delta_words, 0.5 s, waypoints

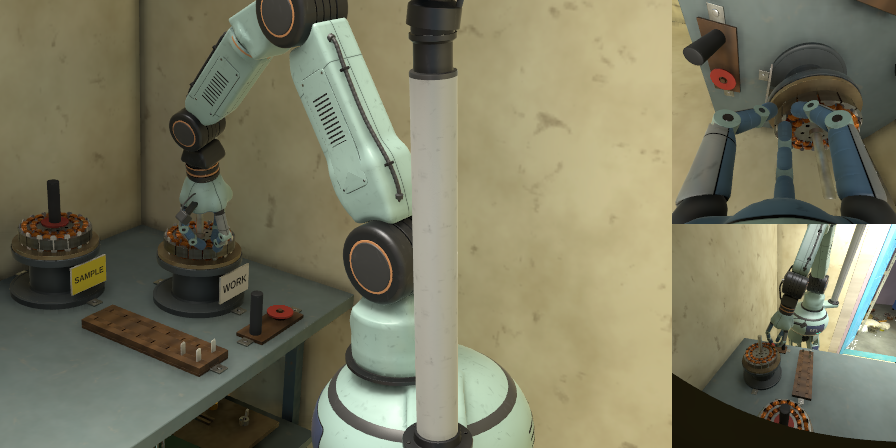R -189 649 1523, 8 96 25, -68 -13 72, 19, tips 0 -17 146, 16 9 147, -15 10 148. Base. Camera 806, 3 37 93, 100 -7 0

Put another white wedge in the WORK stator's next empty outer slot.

R left 7 down 3 near 75 tipnear 6 cw 5 tipleft 2 close 1i500500500m500499498 B500500500
